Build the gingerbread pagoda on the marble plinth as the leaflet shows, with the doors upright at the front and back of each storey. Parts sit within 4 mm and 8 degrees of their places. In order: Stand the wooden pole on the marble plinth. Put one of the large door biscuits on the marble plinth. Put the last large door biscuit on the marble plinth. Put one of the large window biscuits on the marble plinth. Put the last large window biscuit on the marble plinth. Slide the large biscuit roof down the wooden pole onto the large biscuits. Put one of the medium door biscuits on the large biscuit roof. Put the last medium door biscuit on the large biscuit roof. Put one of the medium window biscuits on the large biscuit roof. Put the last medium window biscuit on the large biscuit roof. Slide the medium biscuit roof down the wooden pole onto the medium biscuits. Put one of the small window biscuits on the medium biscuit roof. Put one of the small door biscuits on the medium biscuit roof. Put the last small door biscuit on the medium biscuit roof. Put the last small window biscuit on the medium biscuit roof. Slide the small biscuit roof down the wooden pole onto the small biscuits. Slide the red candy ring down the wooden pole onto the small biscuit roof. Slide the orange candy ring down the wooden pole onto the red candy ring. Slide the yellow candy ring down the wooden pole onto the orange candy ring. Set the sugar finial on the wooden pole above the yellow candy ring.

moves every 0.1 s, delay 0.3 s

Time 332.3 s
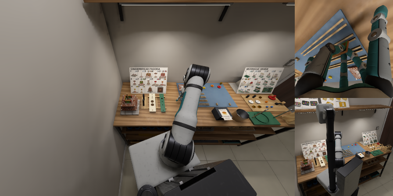C553 R598708414518598491505508600004t500491646i597468642m506508646r494508646l407470643e558581346

R445464491503520503500
R442469491502521504500
R440475491502521504500
R439480492501520504500
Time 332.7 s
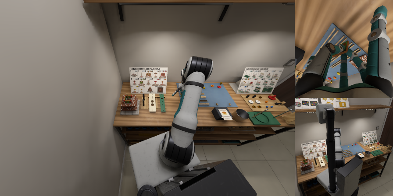C552 R581692411513599493531503595004t500491646i597469642m506508646r494508646l410470645e549567339

R437484492501519504500
R436487492500519504500
R438489492499519503500
R440491493498518503500
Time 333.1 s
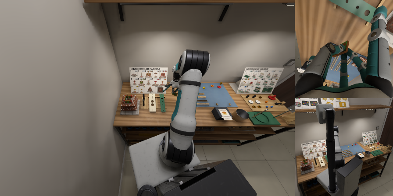C552 R558683409507600493554502584004t500491646i597469642m506508646r494508646l410470645e541559335

R443492493498516503500
R447494493497515503500
R450494493497514502500
R452495494497513501500
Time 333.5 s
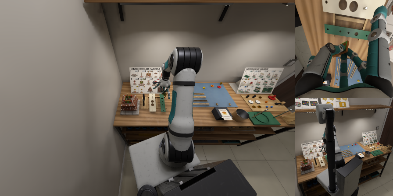C552 R529679405500600490576506564004t500491646i597469642m506508646r494508646l410470645e529554330

R454495494497513501500
R456495494497512501500
R458495494497512501500
R460496494497511500500
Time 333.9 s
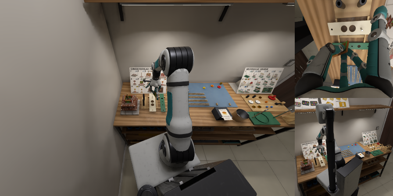C552 R508677403497599486588509547004t500491646i597469642m506508646r494508646l410470645e521554330

R462496494496511500500
R464496495496511500500
R465496495497510500500
R466497495497509499500
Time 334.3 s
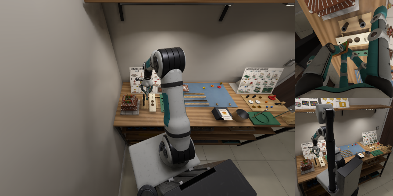C552 R490675400494598482594511531004t500491646i597469642m506508646r494508646l410470645e515556330

R467497495496509499500
R468497496496510499500
R470497495497509499500
R471497495497508498500
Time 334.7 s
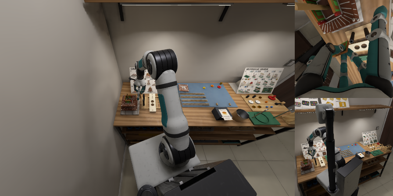C552 R475674399493597478598510517004t500491646i597469642m506508646r494508646l410470645e508558331

R473496496497508498500
R478498497497507499500
R489499497
hold
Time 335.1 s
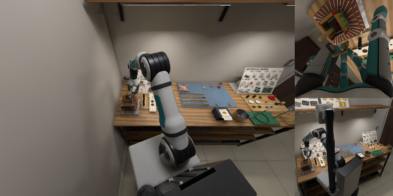C552 R462673397493596474600508504004t500491646i597468642m506508646r494508646l410470645e503562332

hold
hold
hold
hold
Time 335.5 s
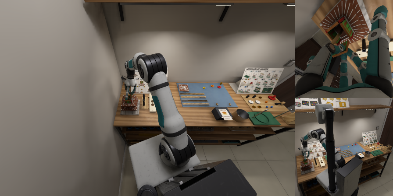C552 R459673396493596473600508500004t500491646i597468642m506508646r494508646l410470645e501563333

R503499500
hold
R503499500
hold
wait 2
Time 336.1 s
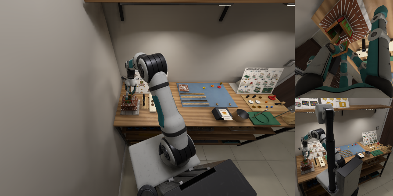C552 R459673397493596473600508500004t500491646i597468642m506508646r494508646l410470645e502563333

R501501500500501500500
R500503500499501500500
R500504499498501500500
R500504499
R501503500
hold
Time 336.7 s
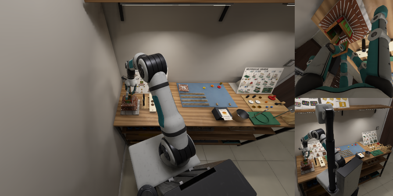C552 R459674397493596472600508499004t500491646i597468642m506508646r494508646l410470645e501564334

R501500500
R501500500
R501501500
R502502500
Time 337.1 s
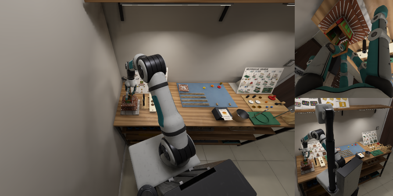C552 R459676397492595471600508499004t500491646i597468642m506508646r494508646l410470645e501565334

R502503499501500500500
R502504498502500500500
R501504498503500500500
R501504498503500500500
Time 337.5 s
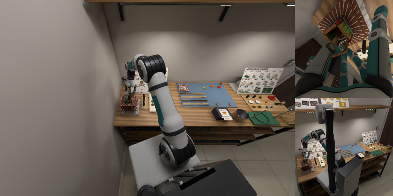C552 R459677397492596471600508499004t500491646i597468642m506508646r494508646l410470645e501565335

R501505498503500500500
R501505498
R501504499
R502505499
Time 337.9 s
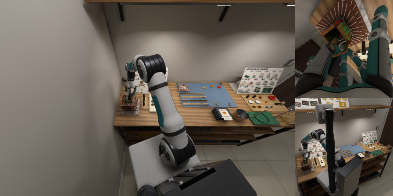C552 R459679397493597475600507499004t500491646i598468642m506508646r494508646l410470645e501564334

R502505499501501500500
R501505499
R501505499
R501505499m490485489r510486489l501501500
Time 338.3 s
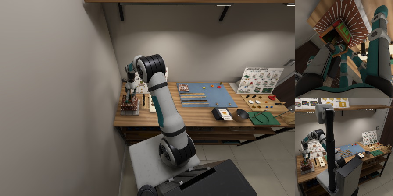C552 R459682396493597476600507499004t500491646i598468642m506508646r494508646l410470645e500565334

R502503499
hold
hold
hold
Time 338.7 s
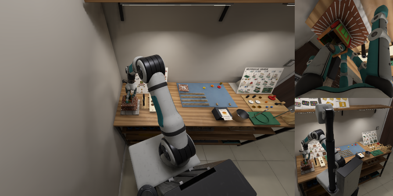C552 R459684396493597477600507498004t500491646i598468642m506508646r494508646l411471645e500565335

R501500500
R501502500
R501504499
R502504499501500501500
R502503499502500501500
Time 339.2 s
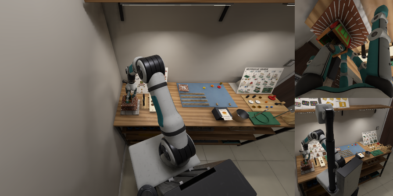C552 R459685396493597477600507498004t500491646i598468641m506508646r494508646l411471645e500566335

hold
hold
Rt500516490m491487490r509487490
Rt500507496i501500500m496494496r504494496
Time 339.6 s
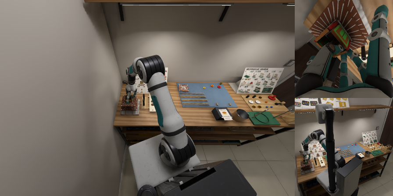C552 R459686396492597479600508499004t500491646i598468641m506508646r494508646l411471645e500566335

Rt500499500m500500501r500501500
Rm500501500
Rm500501500r500501500
Rt500500499i499500501m501501499r500500499
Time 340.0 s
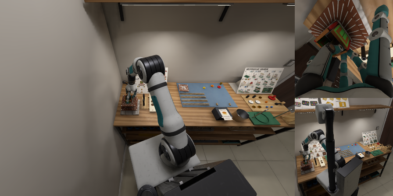C552 R459686396492597479600508499005t500490646i598468641m507508647r494509646l411471645e500566335

Rt500499499i500500501m501501499r499501499l498499499
Rt500495499m502503499r498503499
Ri501500500r498503500
Rt500497500i505498497l493498497
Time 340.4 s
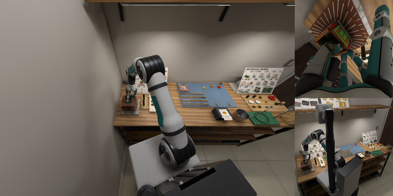C552 R459686396492597479600508499008t500488646i598468641m508510647r493510647l411471645e500566335

R501499499t500499501i510497492l488496493
Ri510496492l487496492
Rl487496491
Ri505498496l490497492
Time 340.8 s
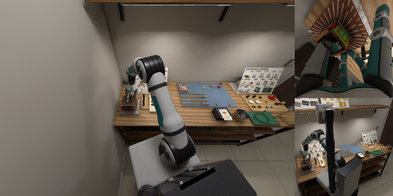C552 R459686396492597479600508499016t500484646i602467639m509513646r491513646l404469642e500566335

Ri504499497l492497493
Rt500499500i504499496m501501500r499501500
R502490500t500495500m503504500r497504500l497499497
R503477501t500492500i504499496m505507500r495507500
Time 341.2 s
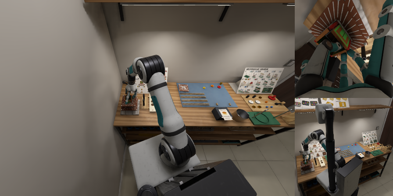C552 R459686396492597479600508499016t500484647i608465634m509513646r491513646l391465632e500566335

R509470501t500490500i504499496m506509501r494509501l499500499
R517470502501502499500t500489500i506498494m507509501r493509501l499500500
R529476508504504498500t500489500m507509500r493509500l500500501
R540484517508505497500t500489500m507509500r493509500l500500501
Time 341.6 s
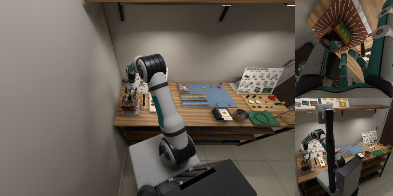C552 R460679397492597479600508499031t500476647i608465633m514519646r487519646l388464629e502562332

R545494521511505496500t500489500i504499496m507510500r493510500
R543502523512505495500t500489500m507510500r493510500
R535506520510504495500t500489500m507510500r493510500l499500499
R527507516506503496500t500489500m507510500r493510500l498499498
